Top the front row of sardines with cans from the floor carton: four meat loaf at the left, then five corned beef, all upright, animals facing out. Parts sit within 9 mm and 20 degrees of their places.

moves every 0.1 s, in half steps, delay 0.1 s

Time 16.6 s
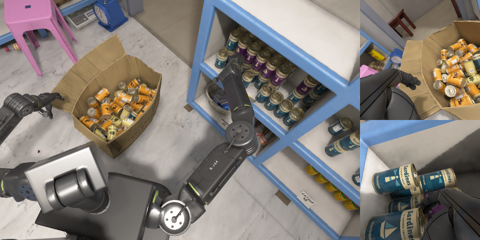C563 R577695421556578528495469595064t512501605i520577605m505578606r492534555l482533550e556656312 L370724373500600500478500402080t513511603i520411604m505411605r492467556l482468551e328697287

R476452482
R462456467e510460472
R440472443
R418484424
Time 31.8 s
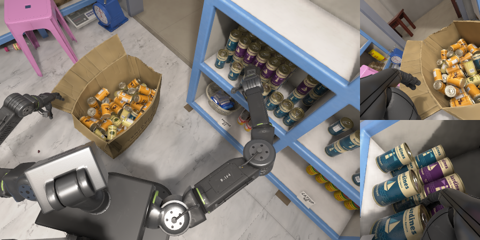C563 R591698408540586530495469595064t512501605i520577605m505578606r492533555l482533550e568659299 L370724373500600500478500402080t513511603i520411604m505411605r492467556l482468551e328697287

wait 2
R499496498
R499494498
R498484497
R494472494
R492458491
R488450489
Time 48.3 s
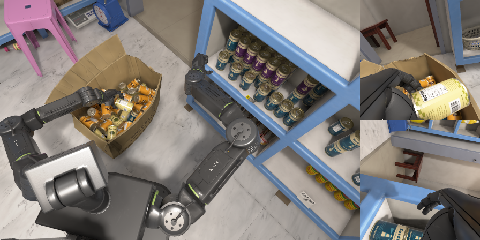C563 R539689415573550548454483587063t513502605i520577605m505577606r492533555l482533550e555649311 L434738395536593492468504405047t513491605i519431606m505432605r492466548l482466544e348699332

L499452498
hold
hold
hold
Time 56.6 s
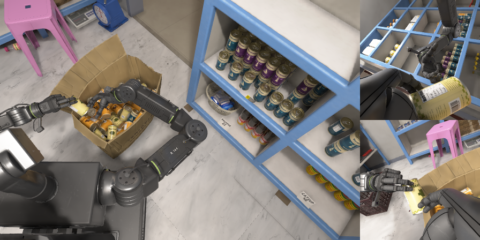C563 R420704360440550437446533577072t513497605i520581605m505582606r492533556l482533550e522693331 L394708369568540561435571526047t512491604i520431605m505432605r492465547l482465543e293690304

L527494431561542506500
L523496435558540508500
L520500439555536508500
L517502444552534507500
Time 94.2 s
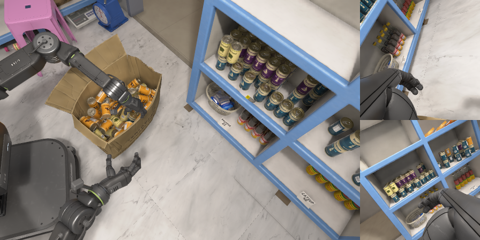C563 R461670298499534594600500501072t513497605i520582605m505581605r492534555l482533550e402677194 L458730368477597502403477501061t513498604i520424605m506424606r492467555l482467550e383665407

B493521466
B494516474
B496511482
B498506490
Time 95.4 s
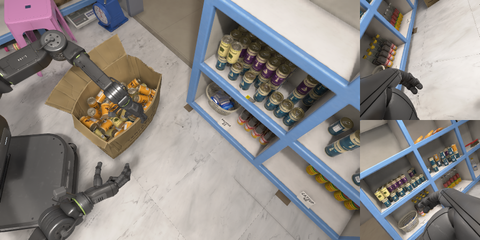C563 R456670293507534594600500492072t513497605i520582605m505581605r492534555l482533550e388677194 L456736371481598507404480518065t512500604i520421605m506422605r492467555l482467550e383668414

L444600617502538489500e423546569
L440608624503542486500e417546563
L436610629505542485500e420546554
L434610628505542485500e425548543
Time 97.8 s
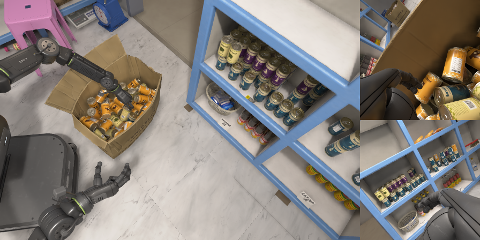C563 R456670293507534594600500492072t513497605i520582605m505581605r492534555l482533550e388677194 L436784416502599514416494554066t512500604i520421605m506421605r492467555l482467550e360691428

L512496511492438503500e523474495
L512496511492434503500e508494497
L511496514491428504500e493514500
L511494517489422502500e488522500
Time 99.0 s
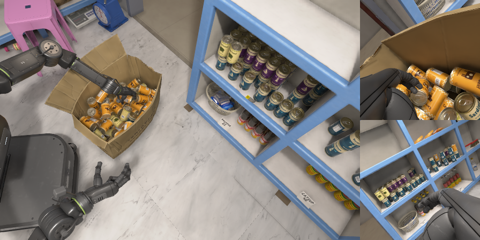C563 R456670293507534594600500492072t513497605i520582605m505581605r492534555l482533550e388677194 L438782423492599488430485430066t512500604i520421605m506421605r492467555l482467550e362695426

L487500501491424504500e520506487
L486498500491428504500
L485500498491432504500
L485502495492436503500
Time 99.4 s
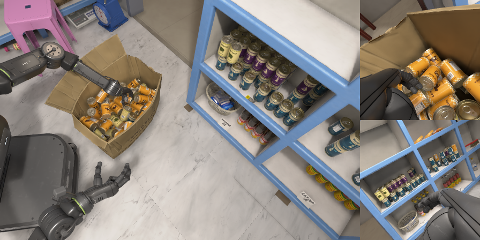C563 R456670293507534594600500492072t513497605i520582605m505581605r492534555l482533550e388677194 L436782423498598479467480408066t512500604i520421605m506421605r492467555l482467550e365696424

L487520494493440504500
L488544493493446504500
L492574491495462503500
L495592489
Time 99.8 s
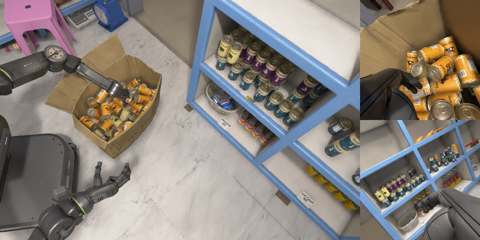C563 R456670293507534594600500492072t513497605i520582605m505581605r492534555l482533550e388677194 L434787422503597475501475403066t512500604i520421605m506421605r492467555l482467550e368701420

L499586487e527546454
L499570487502498499500t500497500i500504500m500503500
L500552488t500495500i500506500m500505500
L501542490t500495500i500507500
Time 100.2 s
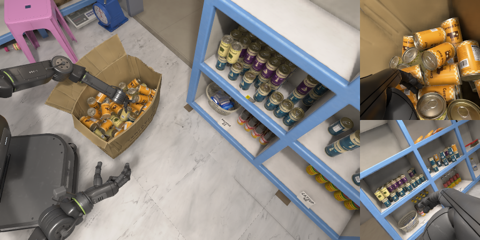C563 R456670293507534594600500492072t513497605i520582605m505581605r492534555l482533550e388677194 L434801420504597474507474404063t513498604i520423605m506423605r492467555l482467550e372708413

L500528493t500495500i500506500m500505500
Lt500495500i500501500m500505500
Lt500495500m500505500
Lt500495500m500505500
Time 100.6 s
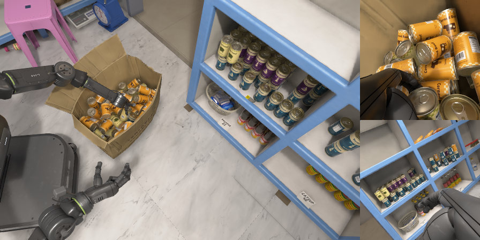C563 R456670293507534594600500492072t513497605i520582605m505581605r492534555l482533550e388677194 L434806419505597475507475404052t513492604i520427605m506429605r492467555l482467550e373711410

Lt500493500i500505500m500503499
Lt501480498i499512500m499510498r500500498l500500498
Lt502468493i499517499m499516496
Lt503466491i499517498m500517496r500500497l500500498
Lt503465490i499518497m500518495l500500498
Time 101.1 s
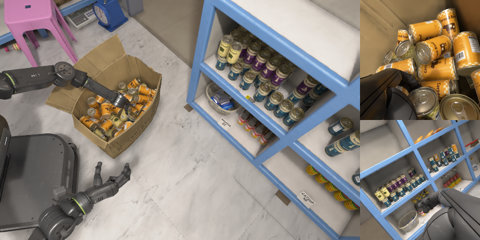C563 R456670293507534594600500492072t513497605i520582605m505581605r492534555l482533550e388677194 L434806419505597475507475404047t513490605i520430605m505430605r492467553l482467548e373711410

L500496500r500500498
L500482504i498518497r500500498l501500498
L500466507r500500498
L499446513
L497426514r500500498l500500498
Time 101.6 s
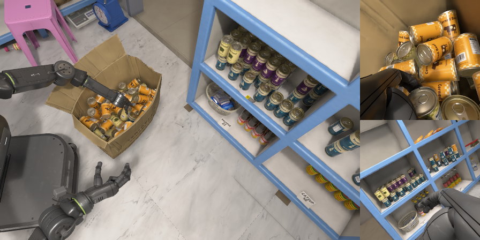C563 R456670293507534594600500492072t513497605i520582605m505581605r492534555l482533550e388677194 L434803419505597475507475403047t513490605i520430605m505430605r492467551l483467546e372708413

L497388514498502497500
L499352510495504492500e456418569
L500338507490506485500
L498340504487508480500t502465490i498518497r500499499l500499499
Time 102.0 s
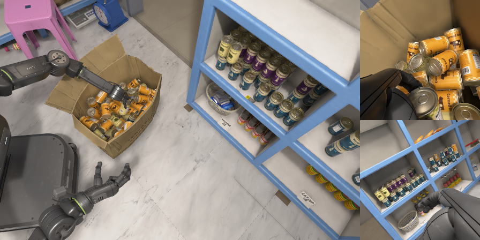C563 R456670293507534594600500492072t513497605i520582605m505581605r492534555l482533550e388677194 L434784422508596474505474404047t513490605i520430605m505430605r492467549l482467544e365696424

L497342502484512475500
L495338503482514471500
L495338503481514470500
L495340503481514470500m500518496r500499499l500499499
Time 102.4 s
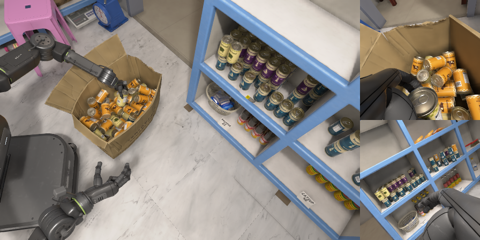C563 R456670293507534594600500492072t513497605i520582605m505581605r492534555l482533550e388677194 L434757422520592465494465406047t512490605i520430605m505430605r492466548l482466543e351685433

L496354500483512470500
L496372500485510474500
L497414499489508483500
Lt504465490r499499500
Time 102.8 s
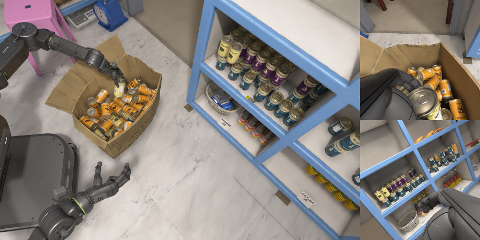C563 R456670293507534594600500492072t513497605i520582605m505581605r492534555l482533550e388677194 L433733422532584455482459411047t511490605i520430605m505430605r492465547l482465542e340679436

L500484500
hold
hold
hold
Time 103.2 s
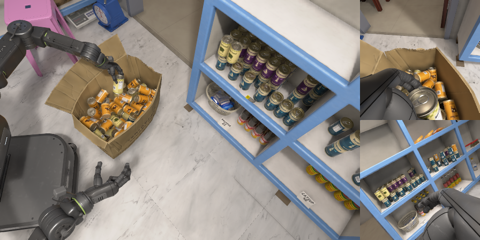C563 R456670293507534594600500492072t513497605i520582605m505581605r492534555l482533550e388677194 L433730422533582453480458412047t512490605i520430605m505430605r491464547l482465542e339679436

B501499501
B504495506
L499498498 B509488512
B515482519
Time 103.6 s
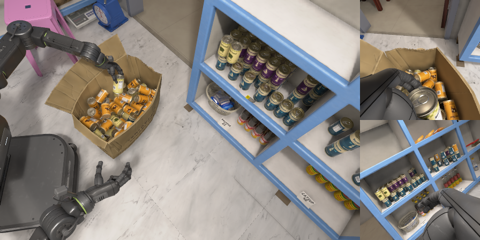C563 R458670294506534594600500494072t513497605i520582605m505581605r492534555l482533550e392677194 L433730422534582454481457411047t512490605i520430605m505430605r491464547l482465542e339679435

B520476525
Lt505465490 B524471532
B529466538
B533461543
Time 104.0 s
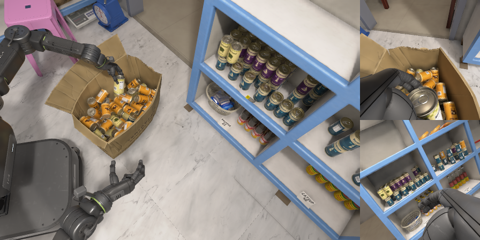C563 R470670296497534594600500503072t513497605i520582605m505581605r492534555l482533550e413677191 L434730421538582457489458410047t512490605i520430605m505430605r491464547l482465542e339679426

B537456547
B540453551
B544450555
B546448558
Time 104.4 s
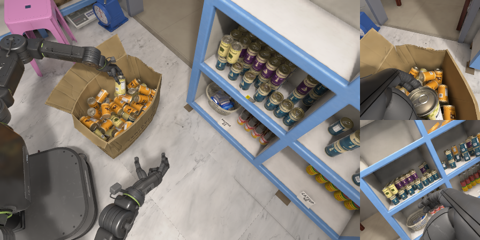C563 R489670302484534593598500518072t513497605i520582605m505581605r492534555l482533550e448677189 L435730421543582463503458409047t513490605i520430605m505430605r491464547l482465542e341679411

B547446560
B548445562
B549445562
B549445562
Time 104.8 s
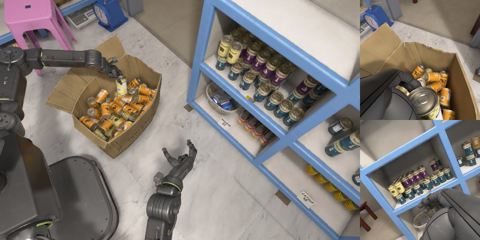C563 R511670313467534588594500535072t513497605i520582605m505581605r492534555l482533550e491677195 L436730420549582471519458411047t513490605i520430605m505430605r491464547l482465542e345679394

B549445561
B547446559
B545449557
B542452554
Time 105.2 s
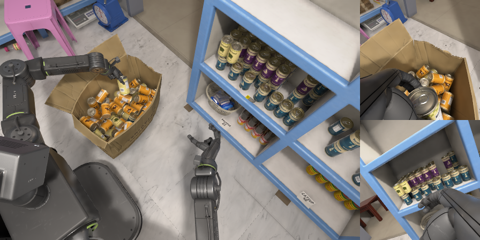C563 R530670327452534581586500551072t513497605i520582605m505581605r492534555l482533550e530677208 L438730420553582480534458416047t513490605i520430605m505430605r491464547l482465542e353679379

B539455550
B535458545
B531463541
B527468536
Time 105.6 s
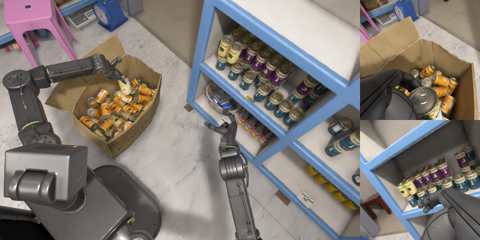C563 R543670341442534574579500562072t513497605i520582605m505581605r492534555l482533550e559677223 L439730420556582488545458421047t513490605i520430605m505430605r491464547l482465542e360679368

B523473529
B518478523
B513484517
B507491510
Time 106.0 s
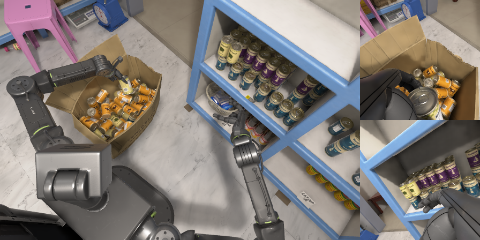C563 R549670349437534569574500567072t513497605i520582605m505581605r492534555l482533550e574677232 L440730421556582492551458425047t513490605i520430605m505430605r491464547l482465542e365679362

hold
hold
hold
hold
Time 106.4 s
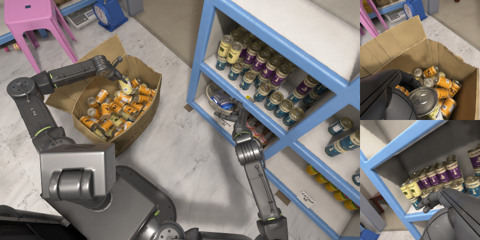C563 R549670350436534569573500568072t513497605i520582605m505581605r492534555l482533550e575677233 L439730421557582492551458425047t513490605i520430605m505430605r491464547l482465542e365679362

R496500500502498496500 L512488497509514503500
R489498502505496490500 L524478497519528504500
R485498503506494487500 L534470495528540506500
R483498504506492484500 L539466494530544507500
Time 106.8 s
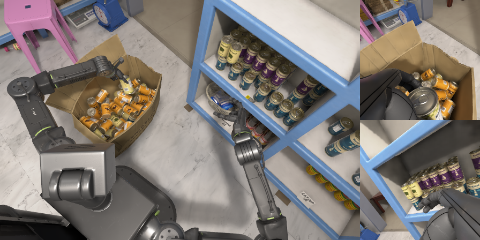C563 R548670350437536569572495569072t513497605i520582605m505581605r492534555l482533550e575677233 L443727420554584492542466416047t513490605i520430605m505430605r491464547l482465542e365678362

R483500504506492484500 L541466490531546508500
R482500505508492483500 L543464489533548507500
R482500505508492483500 L546462487533550507500
R482498505508492483500 L548460486535552506500
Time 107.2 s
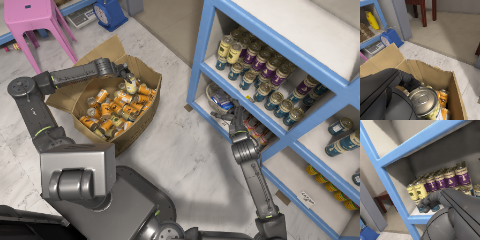C563 R545670351437539567568486572072t513497605i520582605m505581605r492534555l482533550e575678235 L450722419547588494517484403047t513490605i520430605m505431605r491464547l482465542e366678362

R482500505507492481500 L552458481536554508500
R480500506509492480500 L553458478539556508500
R478500507509492480500 L558456475540558510500
R477500505509490480500 L560456471541560509500
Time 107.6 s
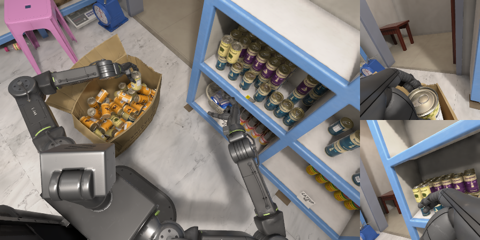C563 R542670352439543566562475574072t513497605i520582605m505581605r492534555l482533550e575678237 L459715416541591500485506401047t513490605i520430605m505431605r491464547l482465542e367678363

R477500505508490478500 L562454467541564509500
R477500505509490477500 L562454463544566510500
R475500506511490476500 L562454460544568510500
R473500506511490476500 L564454455547568510500e519488514
